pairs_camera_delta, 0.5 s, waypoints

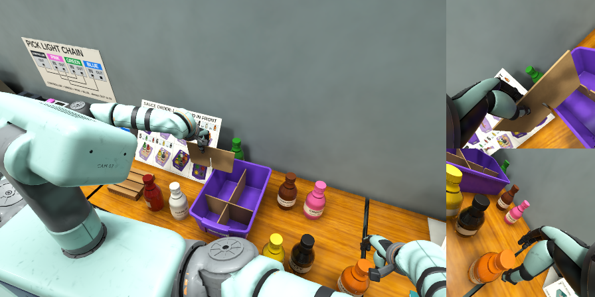R 380 291 660, 3 76 64, 10 -64 76, 58, tips 13 4 105, 18 74 106, 3 74 106. L -72 3 926, 3 75 66, -38 62 -69, 0, tips 13 -33 105, 19 -45 105, 4 -46 105. Base. Camera 854, -3 -76 -65

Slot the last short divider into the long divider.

R: position x=+0 y=+0 z=+0 rotation rx=+0.1 ry=+0.0 rz=+0.0 thumb thumb_x=+0 thumb_y=+0 thumb_z=+0 index index_x=+0 index_y=+0 index_z=+0 middle middle_x=+0 middle_y=+0 middle_z=+0 | L: position x=+91 y=+17 z=-22 rotation rx=+0.2 ry=+0.4 rz=-0.5 thumb thumb_x=+2 thumb_y=-12 thumb_z=-4 index index_x=-1 index_y=+8 index_z=-3 middle middle_x=+0 middle_y=+5 middle_z=-2 | base forward=+0 left=+0 turn_left=+0.0
